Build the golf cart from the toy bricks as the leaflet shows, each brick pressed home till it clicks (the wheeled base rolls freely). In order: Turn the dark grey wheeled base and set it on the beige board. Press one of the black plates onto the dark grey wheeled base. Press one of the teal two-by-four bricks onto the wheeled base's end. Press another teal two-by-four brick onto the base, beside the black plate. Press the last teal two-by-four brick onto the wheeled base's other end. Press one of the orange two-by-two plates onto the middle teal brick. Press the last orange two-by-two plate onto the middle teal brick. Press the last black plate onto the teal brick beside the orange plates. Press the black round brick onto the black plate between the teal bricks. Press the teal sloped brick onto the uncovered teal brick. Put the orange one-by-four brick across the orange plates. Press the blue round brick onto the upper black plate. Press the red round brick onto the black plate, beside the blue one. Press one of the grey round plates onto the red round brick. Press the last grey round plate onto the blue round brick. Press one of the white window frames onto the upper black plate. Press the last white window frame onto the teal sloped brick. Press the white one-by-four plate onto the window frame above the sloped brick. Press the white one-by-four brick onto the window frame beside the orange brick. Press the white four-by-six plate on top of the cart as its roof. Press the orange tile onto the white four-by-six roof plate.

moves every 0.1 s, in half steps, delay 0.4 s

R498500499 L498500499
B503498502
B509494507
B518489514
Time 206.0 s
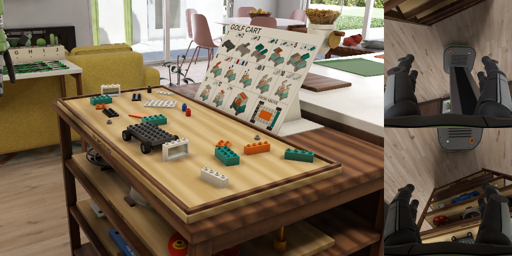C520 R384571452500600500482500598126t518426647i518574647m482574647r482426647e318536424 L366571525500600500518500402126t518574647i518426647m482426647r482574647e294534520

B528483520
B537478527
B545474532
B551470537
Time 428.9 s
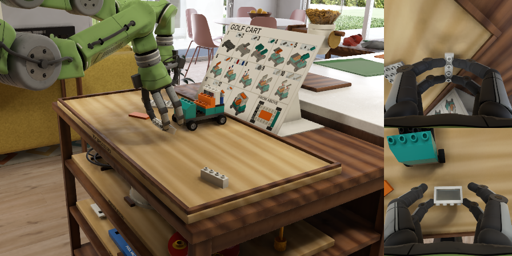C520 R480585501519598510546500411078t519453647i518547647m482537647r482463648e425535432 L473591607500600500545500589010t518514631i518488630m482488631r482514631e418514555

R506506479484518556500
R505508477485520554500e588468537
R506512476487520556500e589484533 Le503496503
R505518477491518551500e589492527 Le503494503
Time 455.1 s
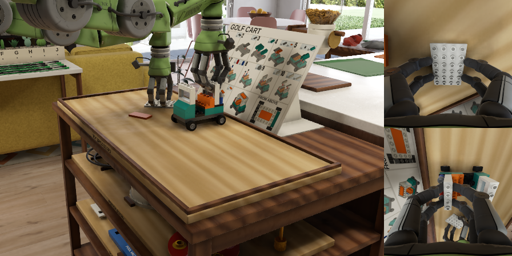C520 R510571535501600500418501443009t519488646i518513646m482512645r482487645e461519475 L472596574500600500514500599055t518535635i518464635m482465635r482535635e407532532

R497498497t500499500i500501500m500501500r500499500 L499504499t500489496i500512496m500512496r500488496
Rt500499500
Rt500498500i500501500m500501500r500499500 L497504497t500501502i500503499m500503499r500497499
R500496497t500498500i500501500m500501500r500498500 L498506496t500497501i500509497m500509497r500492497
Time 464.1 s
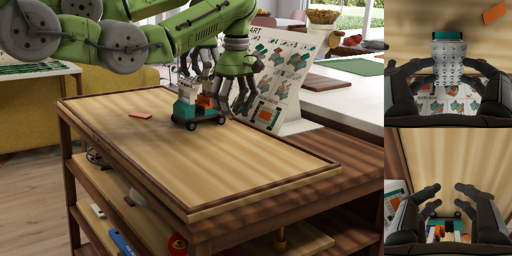C520 R522577492500600500418500443026t519479647i518521647m482520646r482479647e460532450 L502566529497600501448497585048t519533634i518469632m482469631r482533633e429518515

L497502500500498500500
L497502500
L497502500
L497502497
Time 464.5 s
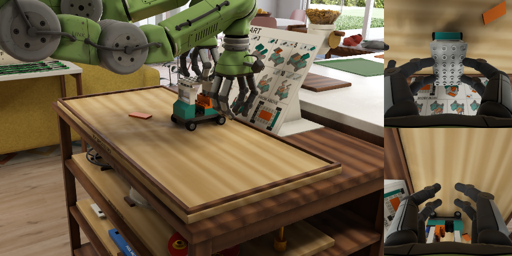C520 R522577492500600500418500443026t519479647i518521647m482520646r482479647e460532450 L502566529497600501448497585048t519532634i518469632m482469632r482533633e429518515

L496502499
L494502503
L496504502
L497506500
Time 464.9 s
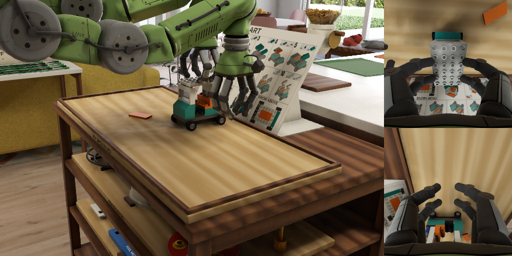C520 R522577492500600500418500443026t519479647i518521647m482520646r482479647e460532450 L502567529497600502447497585048t519532634i518468632m482468632r482533632e429518515

L496512499
L493520499
L491526498
L490532499
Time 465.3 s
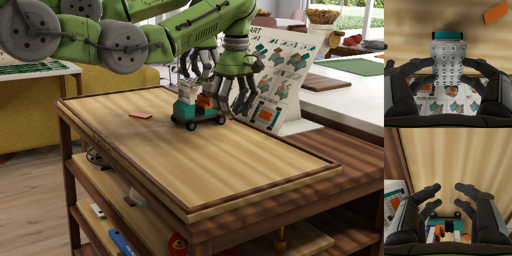C520 R522577492500600500418500443026t519479647i518521647m482520646r482479647e460532450 L502567529498600502447497585048t519532634i518468632m482468632r482533632e428518515

L490538499i500514495m500514495r500485495
L492536500
L492538500
L493534499
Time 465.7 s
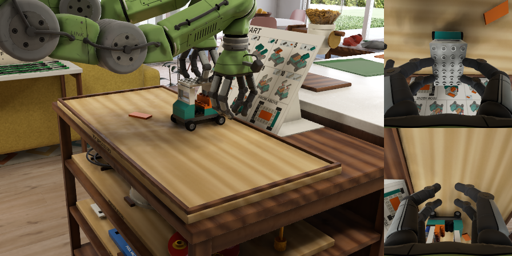C520 R522577492500600500418500443026t519479647i518521647m482520646r482479647e460532450 L501568529498600502447498585048t519532633i518468632m482468631r482532632e428520515

L496518502
L499504501
L499502501
L497502500500500500500
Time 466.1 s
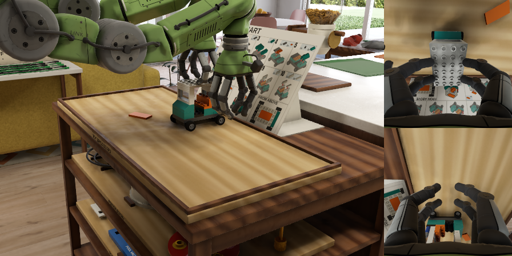C520 R522577492500600500418500443026t519479647i518521647m482520646r482479647e460532450 L502568529499600502447497585049t519533632i518468630m482468630r482533631e428520515

hold
hold
hold
hold
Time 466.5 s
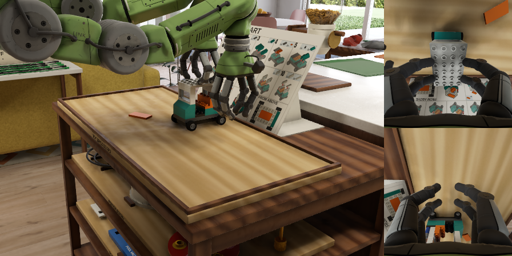C520 R523577492500600500418500443026t519479647i518521647m482520646r482479647e460532450 L502568530497600502447497585048t519532633i518468631m482468631r482533632e429519515

hold
hold
hold
hold
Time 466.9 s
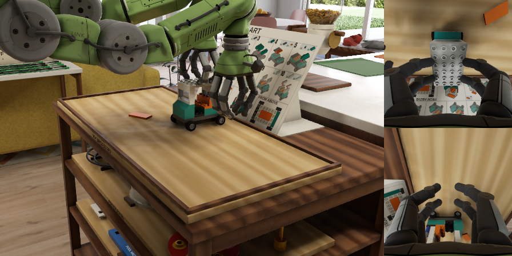C520 R522577492500600500418500443026t519479647i518521647m482520646r482479647e460532450 L502568529497600502447497585048t519532633i518468631m482468631r482533632e428519515

hold
hold
hold
L497500500t500491497i500512496m500512497r500487496
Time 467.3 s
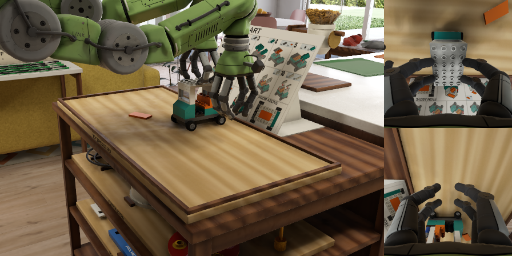C520 R522577492500600500418500443026t519479647i518521647m482520646r482479647e460532450 L502568529497600502447497585048t519532633i518468631m482468631r482533632e428519515

L497498500t500497500i500506499m500506499r500494499
Lt500500501i500500501m500500501r500500501
Lt500501502i500499502m500499502r500501502
Lt500503503i500498503m500498503r500502503
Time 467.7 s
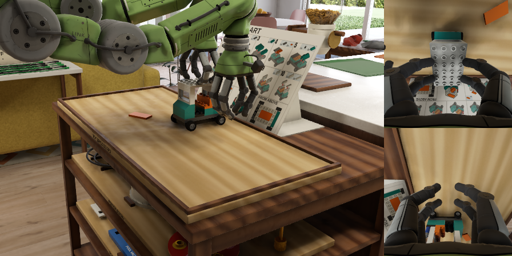C520 R522577492500600500418500443026t519479647i518521647m482520646r482479647e460532450 L502568529497600502447497585048t519532633i518468631m482468631r482533632e428519515

L496498499t500502502i500498503m500498503
L497488500i500498502m500498502
L497476500i500498502
L497460500497500497500t500500499i500498501m500499501
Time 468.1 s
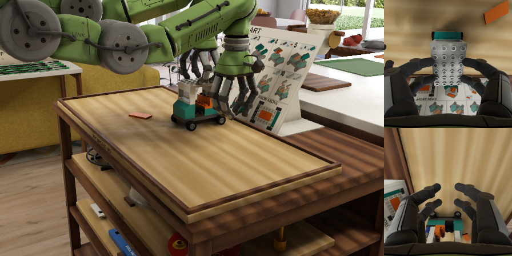C520 R522577492500600500418500443026t519479647i518521647m482520646r482479647e460532450 L502567529498600502447497585049t519533635i518468633m482467633r482534634e428519515

L490452502496502496500t500501499m500499501
L469450510496512499500i500499500r500501500
L446458518497524500500
L426494522500538500500
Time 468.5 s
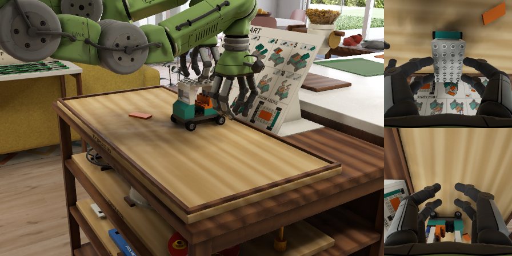C520 R523577492500600500418500443026t519479647i518521647m482520646r482479647e460532450 L502563529498600501447498585053t519534636i518466636m482466635r482535635e428517515

L416532526501550501500
L412552528501560501500
L413556526501564501500
L413556526500566503500
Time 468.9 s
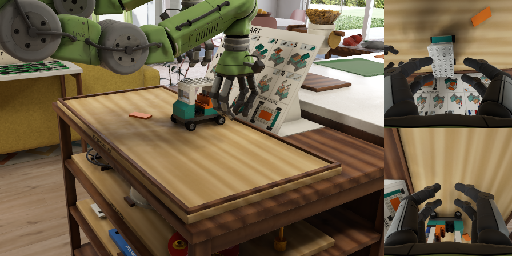C520 R523577492500600500418500443026t519479647i518521647m482520646r482479647e460532450 L495555532500600499458501591054t519535635i518465636m482465635r482535635e424514516

L416558526500566503500e428524496
L420564525500562500500
L430572520500554500500
L448582515501540501500
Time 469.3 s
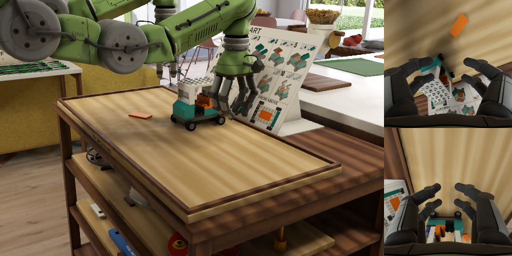C520 R522577492500600500418500443026t519479647i518521647m482520646r482479647e460532450 L477566537500600500499500600055t519535635i518465636m482465635r482536635e407522516

L469584510501526501500
L485572505500514500500
L494552500500504500500
L499528499
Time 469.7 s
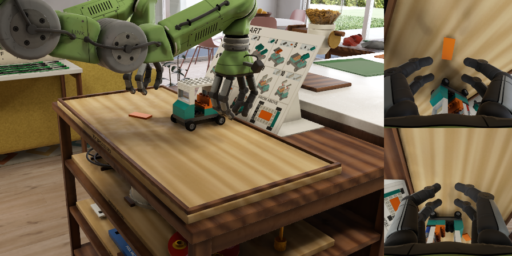C520 R522577492500600500418500443026t519479647i518521647m482520646r482479647e460531450 L462580542500600500541500591055t519535635i518465636m482465635r482536635e392529514

hold
hold
L496498499
hold
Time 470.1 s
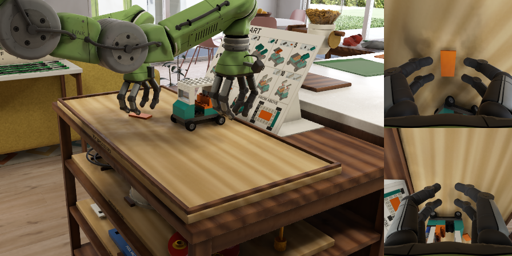C520 R522577492500600500418500443026t519479647i518521647m482520646r482479647e460531450 L459594543500600500549500587055t519535635i518465636m482465635r482536635e388536514

hold
L500506500t500498497i500502496m500503496r500497496
L499512501t500495495i500505495m500505495r500495495
L499514501r500495496
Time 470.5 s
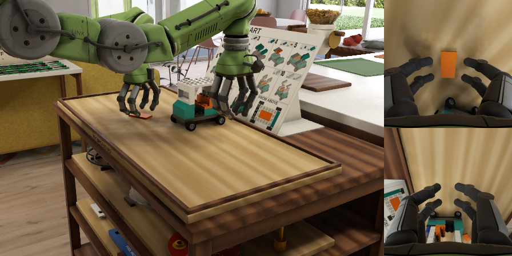C520 R522577492500600500418500443026t519479647i518521647m482520646r482479647e460531450 L459594543500600500549500587055t519535635i518465636m482465635r482536635e387536513

L499514499i500504498m500504498r500495498
L499512499i500504500m500505500r500495500
L499508499t500499500i500505500m500505500r500495500
L499506499t500498500i500505500m500505500r500495500
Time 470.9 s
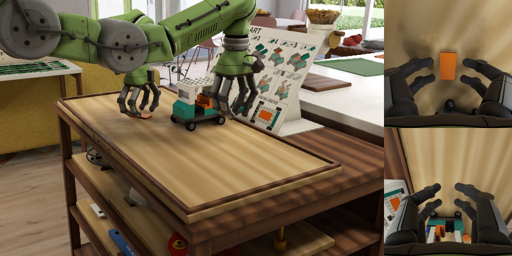C520 R522577492500600500418500443026t519479647i518521647m482520646r482479647e460531450 L459596544500600500549500587048t519532632i518468632m482468631r482532631e388537513

Lt500496500i500505500m500505500r500495500
Lt500494500i500505500m500505500r500495500
Li500505500m500505500r500495500
L497500500t500496500i500505500m500505500r500495500
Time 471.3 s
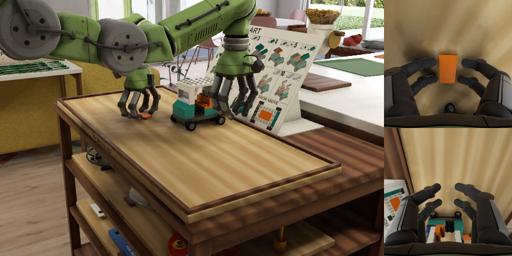C520 R522577492500600500418500443026t519479647i518521647m482520646r482479647e460531450 L459598543500600500549500587041t519530630i518473631m482473631r482527631e388538513

Lt500497500i500505500m500499500r500501500
Lt500497500i500499500m500499500r500501500
Lt500500499i500503498m500504498r500496498
L497494500t500497498i500508496m500510496r500490496
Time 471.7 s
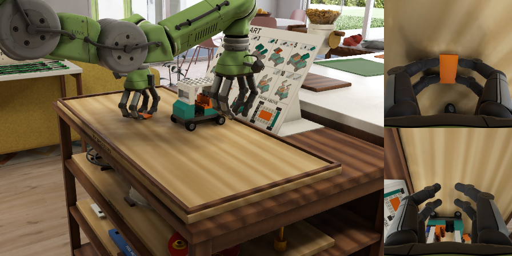C520 R522577492500600500418500443026t519479647i518521647m482520646r482479647e460531450 L459599543500600500549500587030t519524630i518478631m482478631r482522631e388538513

L499486499t500494497i500513494m500514494r500486494
L499478499i500511495m500512495r500488495
L499474499r500487494
L499472499t500494497i500511495r500486493
L499476499m500511495
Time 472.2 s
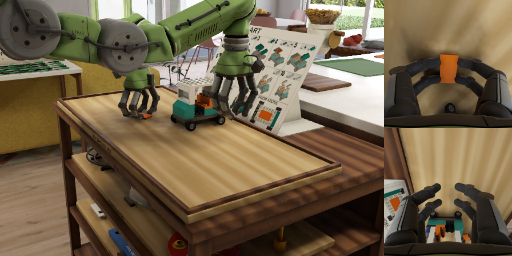C520 R522577492500600500418500443026t519479647i518521647m482520646r482479647e460531450 L459598544500600500549500587026t519523630i518481630m482480630r482521630e388538513

L499484499
hold
hold
L500476500
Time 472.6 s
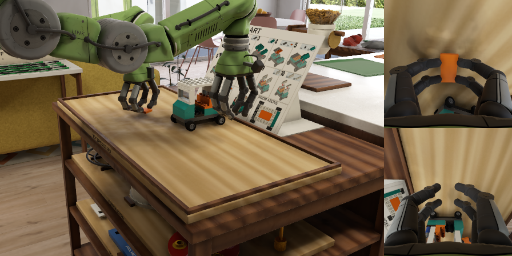C520 R522577492500600500418500443026t519479647i518521647m482520646r482479647e460531450 L459592543500600500549500587026t519522630i518481630m482480630r482522631e388536513

L504452498500498500500
L521430492500482500500
L543420483500464500500
L565422476500448500500
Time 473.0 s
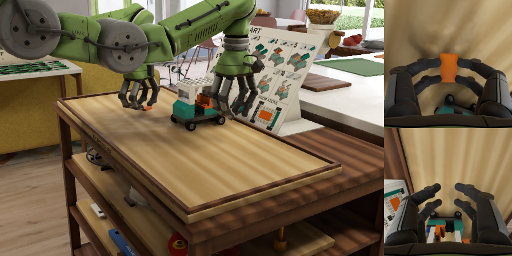C520 R522577492500600500418500443026t519479647i518521647m482520646r482479647e460531450 L459591543500600500549500587026t519522630i518481630m482480630r482522631e388535513

L579434472499436501500
L588442469499428501500
L589442468500424500500
L586442468501428499500e582456502
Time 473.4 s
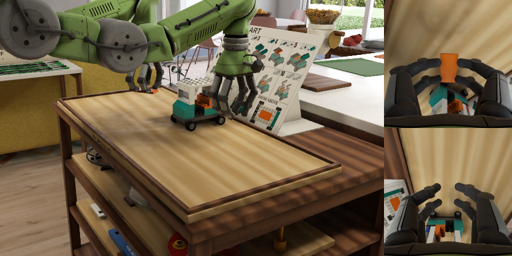C520 R522577492500600500418500443026t519479647i518521647m482520646r482479647e460531450 L466576541500600500532500595026t519522630i518481630m482480630r482522631e393530514

L585448469500434497500
L579474470500446497500
L570504474500462497500
L540528486500480497500
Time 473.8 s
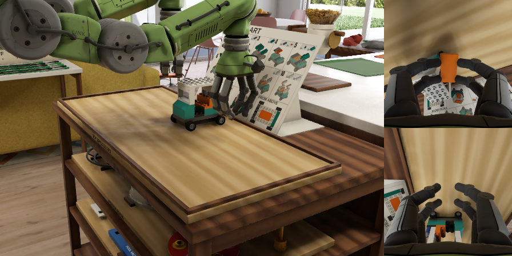C520 R523577492500600500418500443026t519479647i518521647m482520646r482479647e460531450 L485564535499600500480500598026t519522630i518481630m482480630r482522631e410522516

L514536497
L497526500
hold
L494500500500500497500
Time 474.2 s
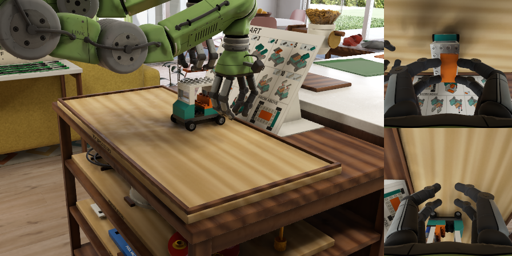C520 R522577492500600500418500443026t519479647i518521647m482520646r482479647e460532450 L501561529498600500447499585026t519522630i518481630m482480630r482522631e426515515

hold
hold
hold
hold
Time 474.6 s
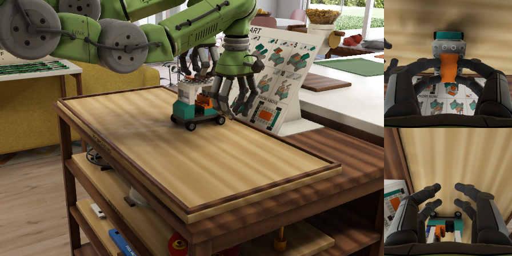C520 R522577492500600500418500443026t519479647i518521647m482520646r482479647e460531450 L501565529500600500446500584026t519522630i518481630m482480630r482522631e427518515

hold
hold
hold
L497500500
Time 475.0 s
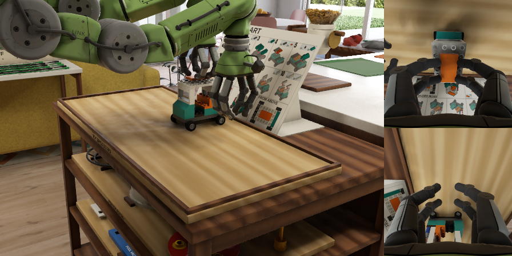C520 R523577492500600500418500443026t519479647i518521647m482520646r482479647e460531450 L502565529500600500446500584026t519522630i518481630m482480630r482522631e427519515

L497504500500498500500t500493496i500511496m500511496r500485493
L499506499
L497504497
L496502499
L494502503
L496504502
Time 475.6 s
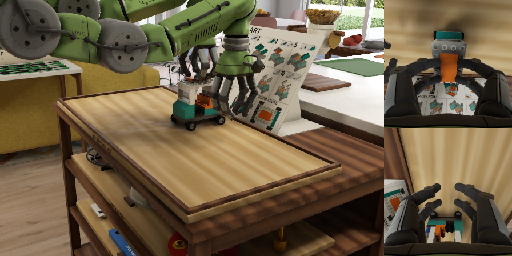C520 R522577492500600500418500443026t519479647i518521647m482520646r482479647e460531450 L502566529500600500446500584026t519522630i518480630m482480630r482521630e427519515

hold
L497504500
hold
hold
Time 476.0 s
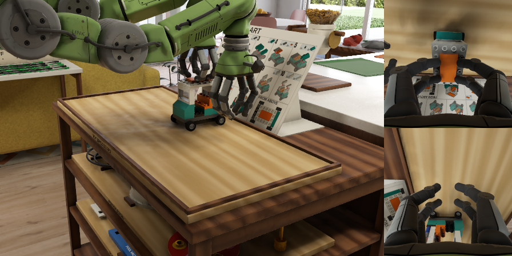C520 R522577492500600500418500443026t519479647i518521647m482520646r482479647e460531450 L502566529500600500446501584026t519522630i518480631m482480631r482521630e427520515

hold
L496502499t500496498i500508497m500508496r500491496
L496498499t500499499i500502499m500502499r500498499
Lt500501500i500499500m500499500r500501500
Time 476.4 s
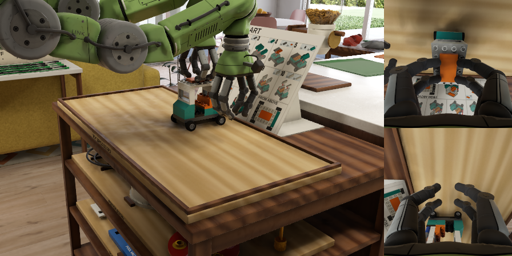C520 R522577492500600500418500443026t519479647i518521647m482520646r482479647e460531450 L502567529501600500446501584026t519522630i518480631m482480631r482521630e427520515

Lt500502500i500498500m500498500r500502500
Lt500503500i500497500m500497500r500503500
L496498502t500503500i500496500m500497500r500503500
L496492502t500506500i500492500m500492500r500506500
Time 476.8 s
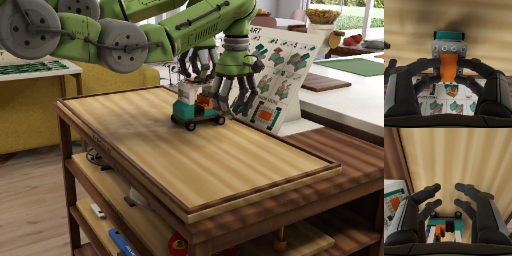C520 R522577492500600500418500443026t519479647i518521647m482520646r482479647e460531450 L502566529500600500446500584026t519522630i518480631m482480631r482521630e427520515

L497488500t500504501
Lm500495500
Li500498500r500502500
hold
